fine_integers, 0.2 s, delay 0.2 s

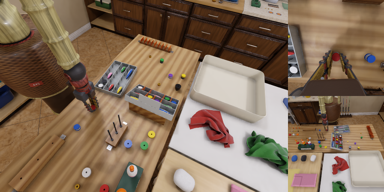R 398 232 29, 0 0 -100, 70 -72 0, 27. Base. Camera 880 292 707, -52 29 -81, 43 90 5
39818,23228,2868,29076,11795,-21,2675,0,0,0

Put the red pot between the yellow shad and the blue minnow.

39455,23998,6523,29078,11798,-27,2205,22,-8,-1
